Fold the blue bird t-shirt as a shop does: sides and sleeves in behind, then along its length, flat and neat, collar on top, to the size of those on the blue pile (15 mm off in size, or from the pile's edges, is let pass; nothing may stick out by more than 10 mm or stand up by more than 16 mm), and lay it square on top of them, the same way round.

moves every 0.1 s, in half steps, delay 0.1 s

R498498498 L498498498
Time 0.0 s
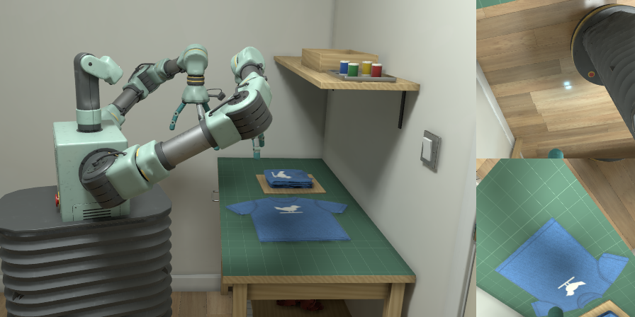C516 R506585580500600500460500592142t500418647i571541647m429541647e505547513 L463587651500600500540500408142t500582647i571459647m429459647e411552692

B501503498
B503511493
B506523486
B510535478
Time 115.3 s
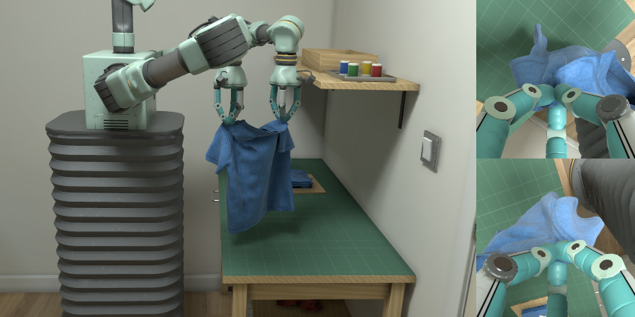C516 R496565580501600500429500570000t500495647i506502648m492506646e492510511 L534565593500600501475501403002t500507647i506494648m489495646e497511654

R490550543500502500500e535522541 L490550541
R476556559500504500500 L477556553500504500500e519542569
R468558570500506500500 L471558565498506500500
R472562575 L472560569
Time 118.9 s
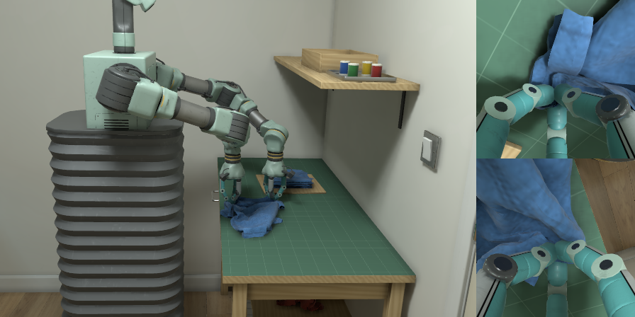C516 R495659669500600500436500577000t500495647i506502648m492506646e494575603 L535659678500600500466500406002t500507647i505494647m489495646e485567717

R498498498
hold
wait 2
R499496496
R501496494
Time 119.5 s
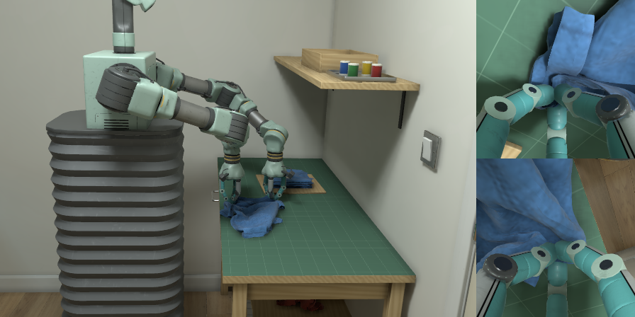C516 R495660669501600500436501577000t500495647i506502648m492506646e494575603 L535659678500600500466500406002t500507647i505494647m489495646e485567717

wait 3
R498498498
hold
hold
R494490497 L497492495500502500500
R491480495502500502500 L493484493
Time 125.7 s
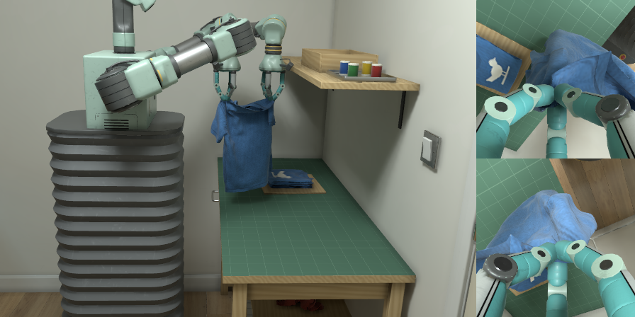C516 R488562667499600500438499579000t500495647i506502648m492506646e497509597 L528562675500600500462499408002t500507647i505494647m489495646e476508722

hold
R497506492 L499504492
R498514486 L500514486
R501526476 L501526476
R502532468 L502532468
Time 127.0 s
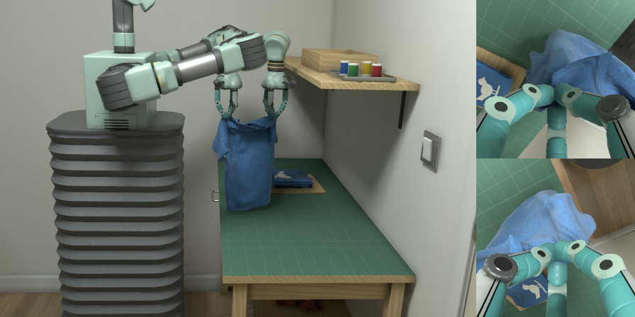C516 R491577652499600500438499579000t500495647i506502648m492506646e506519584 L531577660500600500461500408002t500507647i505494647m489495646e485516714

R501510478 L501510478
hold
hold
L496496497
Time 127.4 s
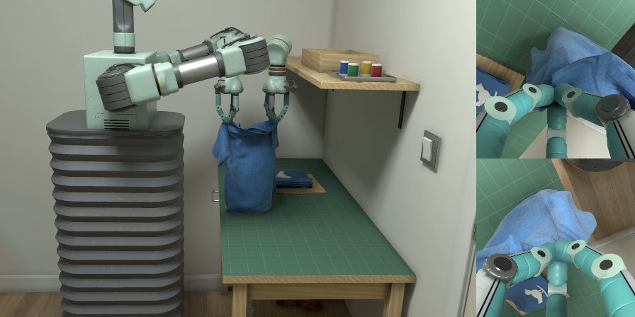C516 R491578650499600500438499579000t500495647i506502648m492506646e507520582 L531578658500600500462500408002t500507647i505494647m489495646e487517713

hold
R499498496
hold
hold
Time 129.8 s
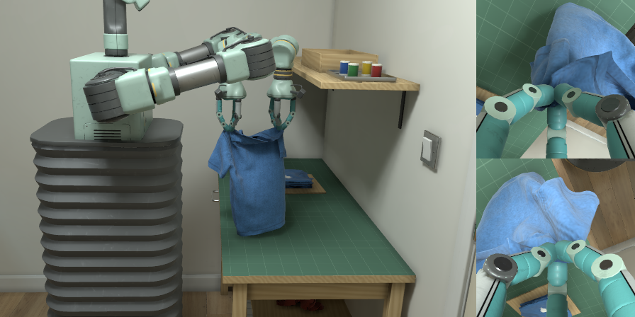C516 R493578622500600499438500579000t500495647i506502648m492506646e509520552 L534578630500600499462499408002t500507647i505494647m489495646e489517683

hold
hold
hold
hold
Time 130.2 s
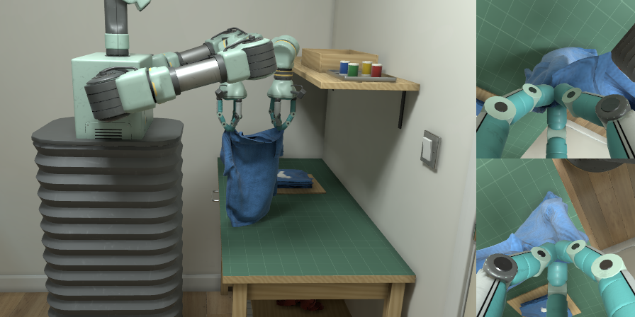C516 R494578618499600501439499579000t500495647i506502648m492506646e509520550 L534578626500600500461500408002t500507647i505494647m489495646e490517682

hold
hold
hold
hold
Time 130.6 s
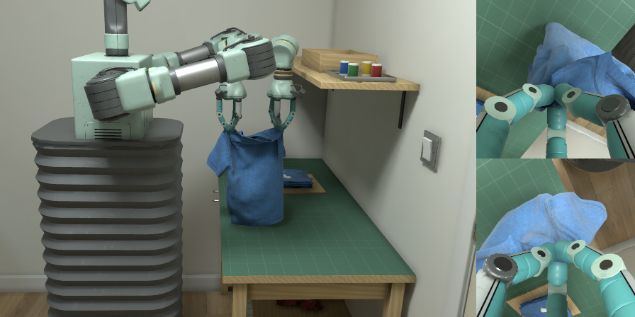C516 R494578620499600500439500579000t500495647i506502648m492506646e509520551 L534578628500600499461499408002t500507647i505494647m489495646e490517682

hold
hold
hold
hold
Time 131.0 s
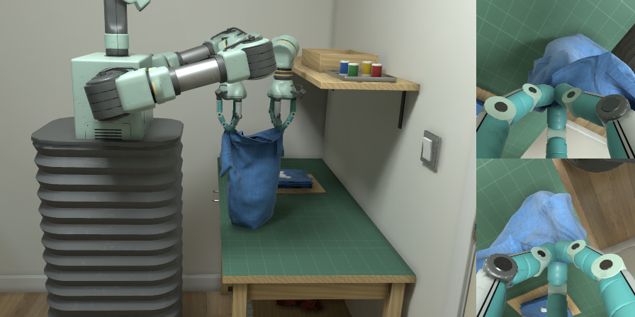C516 R494578619499600500439499579000t500495647i506502648m492506646e509520551 L534578627500600500461500408002t500507647i505494647m489495646e490517682

hold
hold
hold
hold
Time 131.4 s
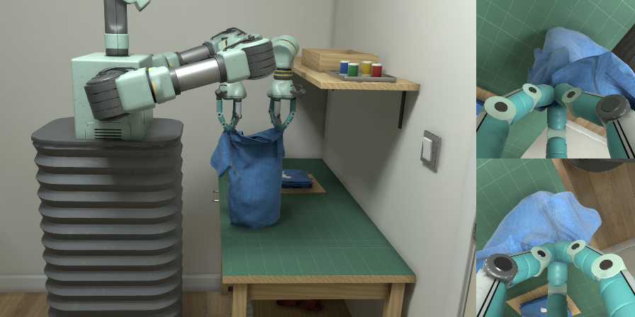C516 R494578620499600500439499579000t500495647i506502648m492506646e509520551 L534578627500600500461499408002t500507647i505494647m489495646e490517682

hold
hold
hold
hold
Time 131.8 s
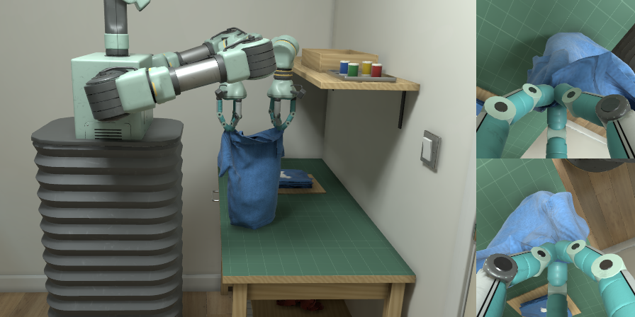C516 R494578619499600500439499579000t500495647i506502648m492506646e509520551 L534578627500600500461500408002t500507647i505494647m489495646e490517682

hold
hold
hold
hold
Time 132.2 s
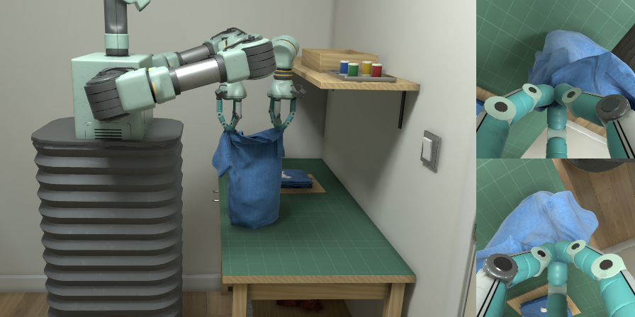C516 R494578619499600500439499579000t500495647i506502648m492506646e509520551 L534578627500600500461500408002t500507647i505494647m489495646e490517682

hold
hold
hold
hold
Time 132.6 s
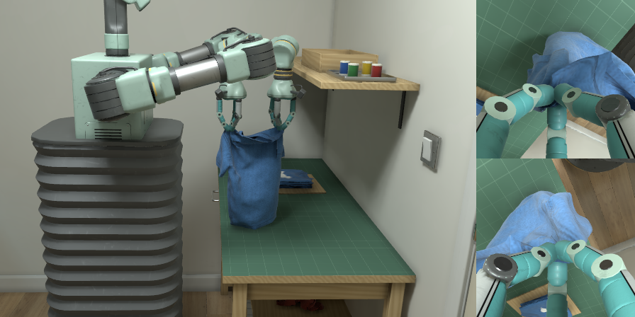C516 R494578619499600500439499579000t500495647i506502648m492506646e509520551 L534578627500600500461500408002t500507647i505494647m489495646e490517682

hold
hold
hold
hold
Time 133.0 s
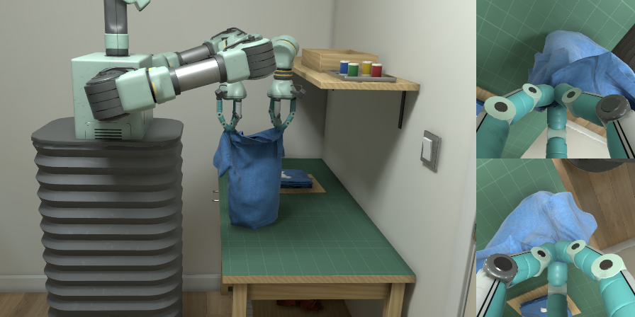C516 R494578619499600500439499579000t500495647i506502648m492506646e509520551 L534578627500600500461500408002t500507647i505494647m489495646e490517682

hold
hold
hold
hold
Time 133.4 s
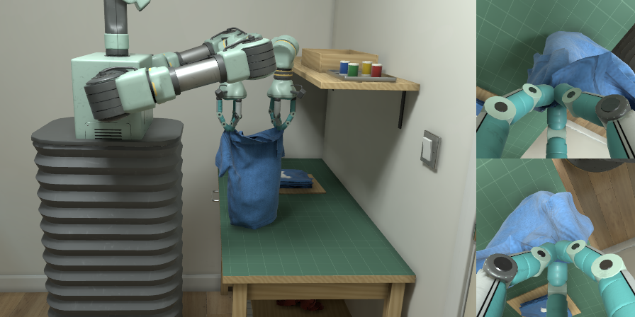C516 R494578619499600500439499579000t500495647i506502648m492506646e509520551 L534578627500600500461500408002t500507647i505494647m489495646e490517682

hold
hold
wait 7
R496492501 L496494501
R495488505 L495488505502498500500
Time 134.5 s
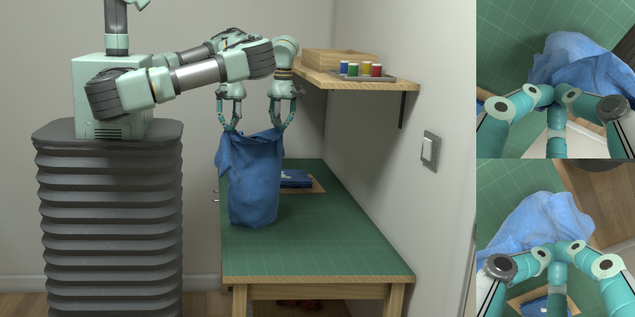C516 R494578619499600500439499579000t500495647i506502648m492506646e509520551 L534578627500600500461500408002t500507647i505494647m489495646e490517682

R492480513500500498500 L494482513
R491478521 L493478521
R492478529 L492480529
R493484535 L491484535
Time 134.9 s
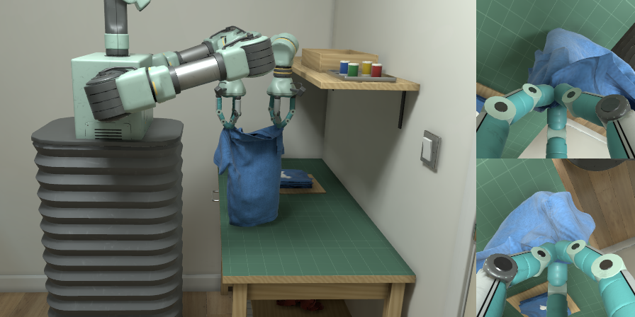C516 R493575623500600500439500579000t500495647i506502648m492506646e508517555 L533575631500600500462500407002t500507647i505494647m489495646e488515684

R494490542 L493490539
R494494544 L494494544
R493496548 L493496550
R493496550 L493496552
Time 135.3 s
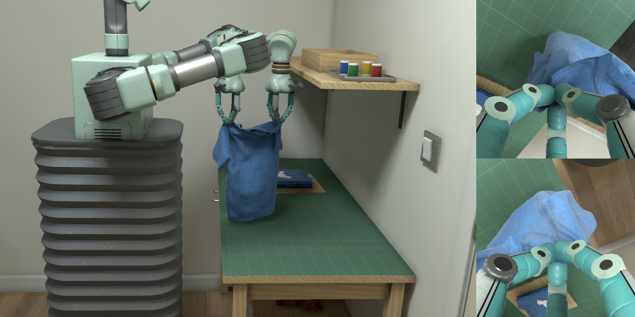C516 R492574631500600500439500579000t500495647i506502648m492506646e505516562 L533574638500600500462500407002t500507647i505494647m489495646e484515689

R494498546 L494496546
R493498535 L495496536
R495498520 L495496520
hold
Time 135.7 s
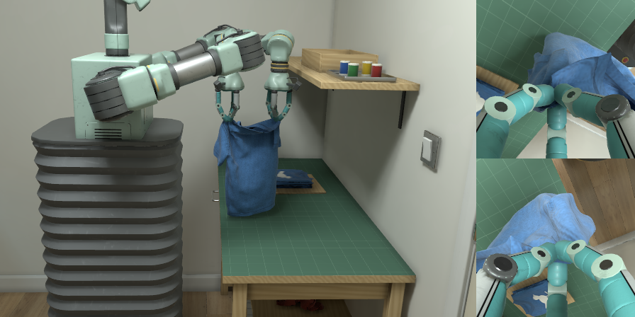C516 R492574638500600500439500579000t500495647i506502648m492506646e502516568 L532574645500600500462500407002t500507647i505494647m489495646e481515694

hold
R499498494 L499498494
R498502488 L500502488
R499506480 L499508480
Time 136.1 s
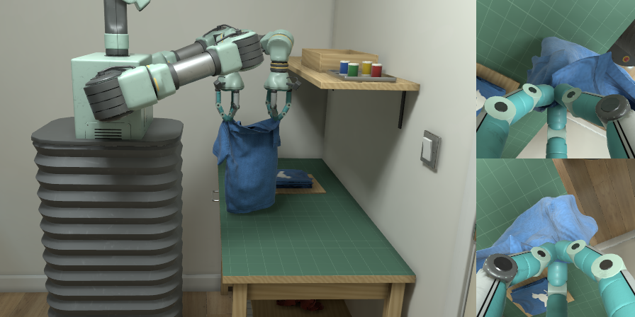C516 R492574638500600500439500579000t500495647i506502648m492506646e502516568 L532574646500600500462500407002t500507647i505494647m489495646e481515693

R501514466 L500514468
R502520454 L502520454
R504530440 L504528440
R505536432 L506536430
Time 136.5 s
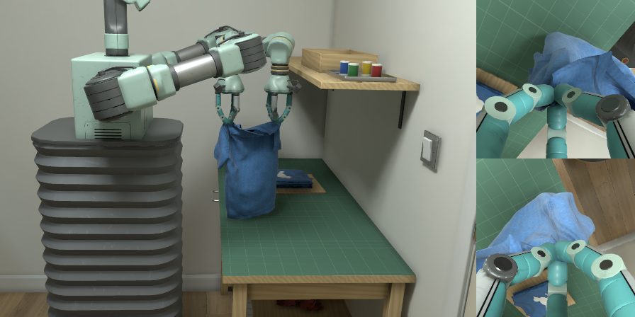C516 R492577633500600500439500579000t500495647i506502648m492506646e505519562 L533577640500600500462500407002t500507647i505494647m489495646e485517690

R506542428 L506542428
R506544428 L506544428500500498500
R506548428 L504548430499500496500
R506550428 L504550430495500491500
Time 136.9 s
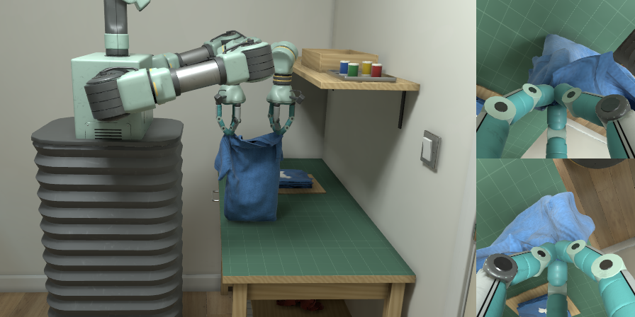C516 R494586619500600501439500579000t500495647i506502648m493506646e510524551 L534586627500600501462501407002t500507647i505494647m489495646e491521682

R506554430 L506554430495500491500
R508558430 L506556430495500489500
R508562430 L508560430495500489500
R510564431 L508564430495500489500
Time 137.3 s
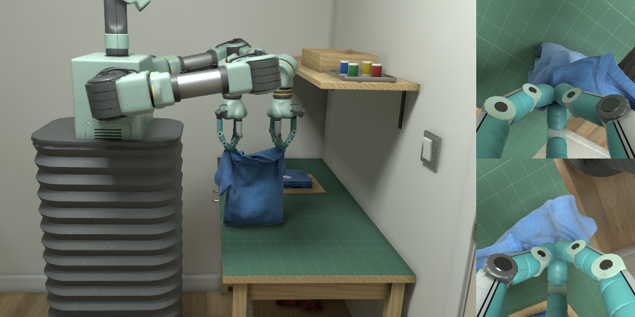C516 R495594609500600501439500579000t500495647i506502648m492506646e514531540 L536594617505600498462500407002t500507647i505494647m489495646e496528676

R510566431 L507566432493500489500
R509568433 L509568433495502489500
R511568435 L509568435495500489500
R511566435 L511566437495500489500
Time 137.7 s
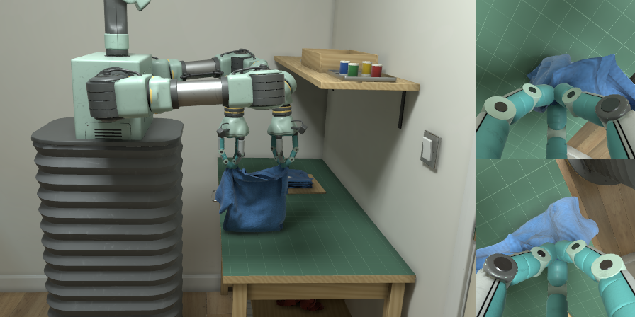C516 R497606598500600500439500579000t500495647i506502648m492506646e515539529 L538606605511599495462500408002t500507647i505494647m489495646e500537669

R513564435 L511566437495500491500
R515564437 L512564439493500491500
R519564438 L516562440495500491500
R520562440500500498500 L520560440495500491500
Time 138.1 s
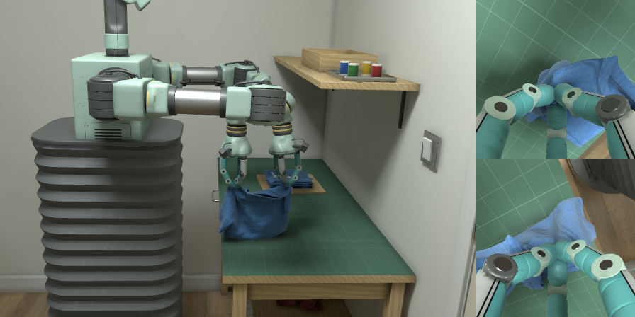C516 R500618587500600501439500579000t500495647i506502648m492506646e515546518 L540618594516598492462499407002t500507647i505494647m489495646e503546661

R522560440501500496500 L522560440495502491500
R526562441 L524562443493502491500
R528562441501500496500 L526562445
R528562443501502496500 L528562445495500493500
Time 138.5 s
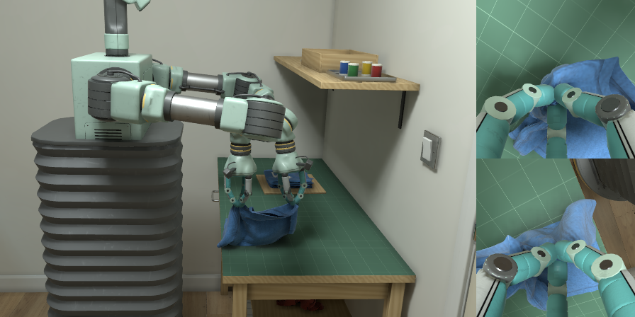C516 R505629577501600501438500579000t500495647i506502648m492506646e513552508 L545629584520597489462498408002t500507647i505494647m489495646e505555652

R528562443501500496500 L528560445495500493500
R528562443501500496500 L528562445493500491500
R528562443501500496500 L528562445493500491500
R528560445501500496500 L528562445493502491500
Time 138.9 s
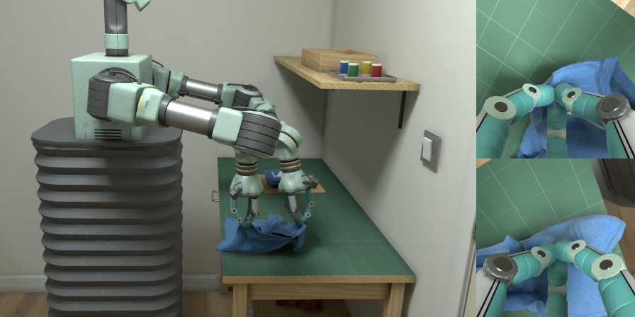C516 R510640567503600501439501579000t500495647i506502648m493506646e509559499 L550640574524596487461497408002t500507647i505494647m489495646e504564641

R530562446499500496500 L528560445495502491500
R530560446499500496500 L527560447495502491500
R527556451501500496500 L527554451495500491500
R524548457 L522548459493500491500
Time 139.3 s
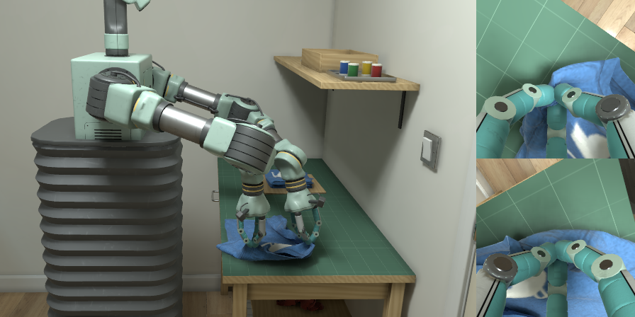C516 R516651557505600501439502579000t500495647i506502648m492506646e505564492 L556651565528595484460496408002t500507647i505494647m489495645e501573629

R517536468 L517536468493500491500
R513526478500500498500 L511526479495500491500
R506512489 L505512491497500494500
R503504496 L500504498
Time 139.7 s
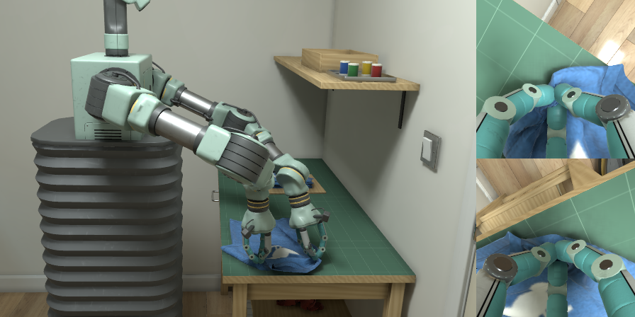C516 R519658551506600502439502579000t500495647i506502648m492506646e503567489 L559658559532593481460495408002t500507647i505494647m489495645e499578622

hold
hold
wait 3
R497496506 L495496505
R497496508 L495496507
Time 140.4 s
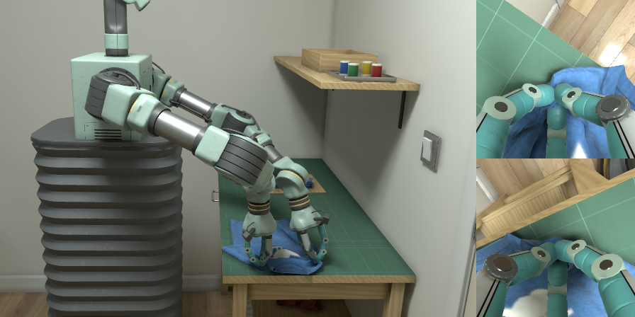C516 R519658551507600502439503579000t500495647i506502648m492506646e503567489 L559658559533592480460495408002t500507647i505494647m489495645e498578622

R497496508 L497496508
R497496506 L497496506
hold
hold
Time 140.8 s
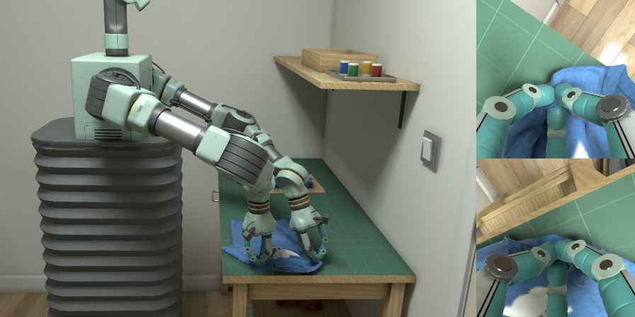C516 R519658552507600502439503579000t500495647i506502648m492506646e503567490 L559658559533592480460495408002t500507647i505494647m489495645e499578623

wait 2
Lt500475483i471519473m529515478
Lt500488490i484512485m517509488
Lt500509497i506499496m498497498
Lt500520499i519491499m487491501
L496494501t500522501i521489501m485488503
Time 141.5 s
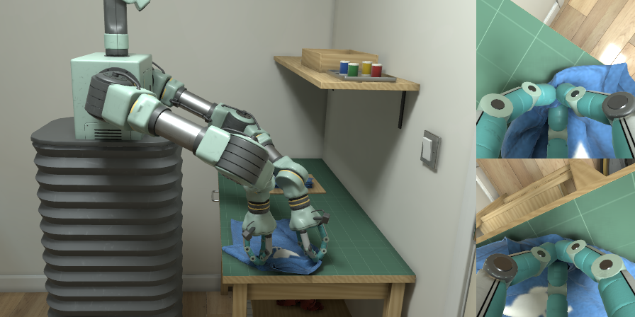C516 R519658552507600502439503579000t500495647i506502648m492506646e503567490 L559658559533592480460495408011t500514645i510494644m487494644e499578623

Li517490502m486490503
Lt500506501i507496501m494496501
L497496504i501499500
Lt500499500
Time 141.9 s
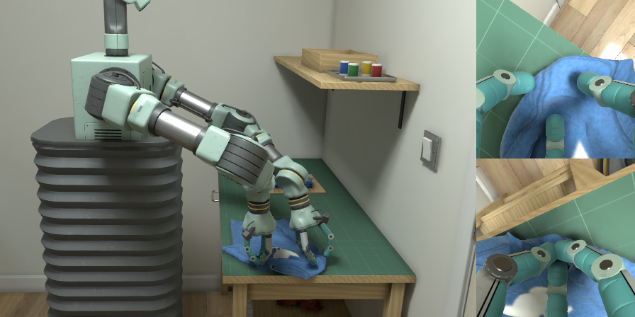C516 R519658552507600502439503579000t500495647i506502648m492506646e503567490 L559658559533592480460495408043t500529647i525485646m475485647e499578623

hold
hold
L496494501
hold
L496492501
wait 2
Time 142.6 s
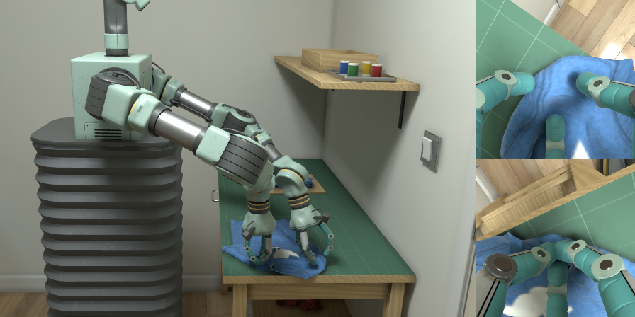C516 R519658552507600502439503579000t500495647i506502648m492506646e503567490 L559658559533592480460495408042t500529647i525485646m475485647e499578623

L498494502
hold
L498492502
L496490501502498500500
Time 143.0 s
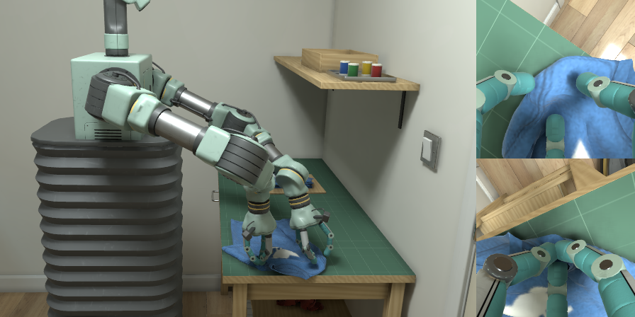C516 R519658552507600502439503579000t500495647i506502648m492506646e503567490 L560657559533592480460495408042t500529647i525485646m475485647e499577623

L496486501
L496480501504496501500
L495476503506496503500
L495470503508494503500
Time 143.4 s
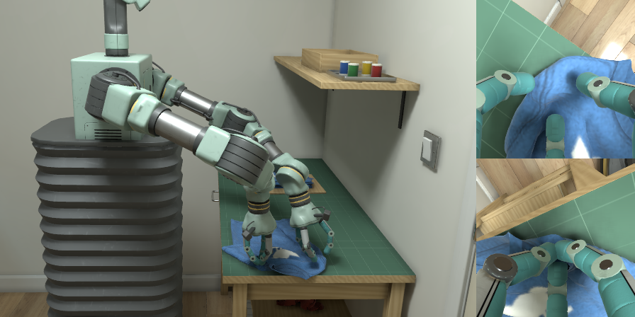C516 R519658552507600502439503579000t500495647i506502648m492506646e503567490 L559655559533593483462496408042t500529647i525485646m475485647e500575623

L496466501508492503500
L498464502510490503500
L496462501511490506500
L497460504513490506500
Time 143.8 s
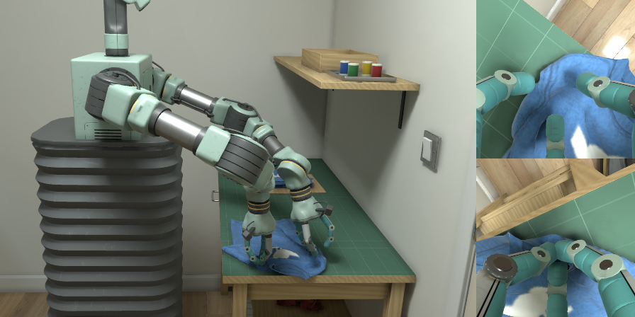C516 R519658552507600502439503579000t500495647i506502648m492506646e503567490 L559649560531595491467501405042t500529647i525485646m475485647e501571620

L497462506513488506500
L497466506515486506500
L495472509513484506500
L492476515507478507500
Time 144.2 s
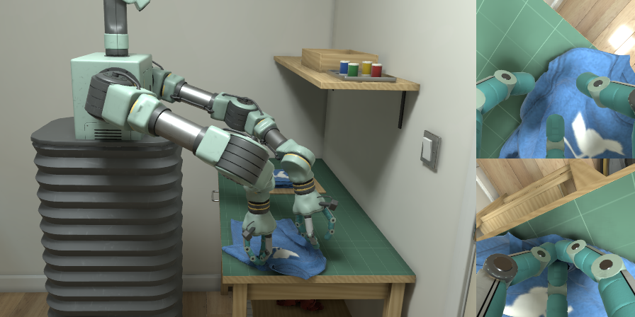C516 R519658552507600502439503579000t500495647i506502648m492506646e503567490 L559644560528596500474508404042t500529647i525485646m475485647e501566614

L486480526499470508500
L478482541493466509500e510500542
L472484557493464509500
L466486572493464509500
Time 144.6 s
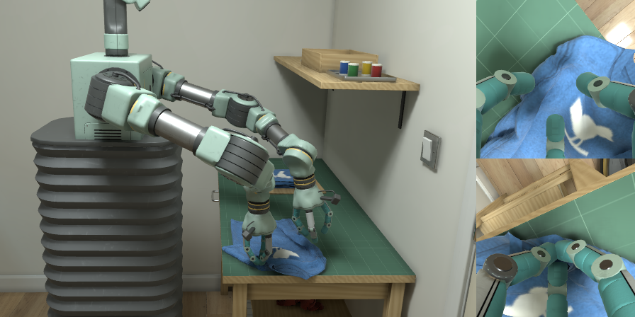C516 R519658552507600502439502579000t500495647i506502648m492506646e503567490 L557642566523597503492505400042t500529647i525485646m475485647e503564620

L461488581493464507500
L456488589493466507500
L451490594493466509500
L448490596493466509500
